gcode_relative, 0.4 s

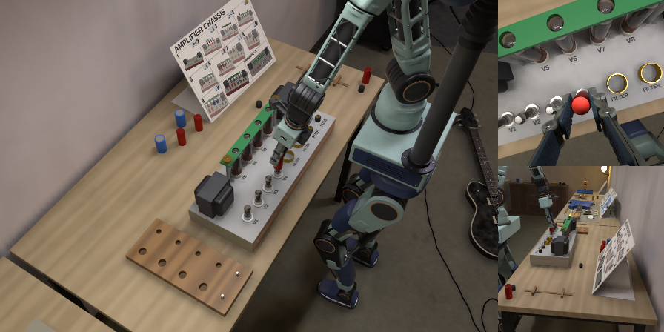R 278 265 979, 24 -2 -97, -4 -100 1, 26. Base. Camera -102 1049 2040, 32 -52 -79, -85 -52 0

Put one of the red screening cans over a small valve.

G91 G1 X0.5 Y0.4 Z-23.6 A0.0 B0.0 C0.0 S18.6
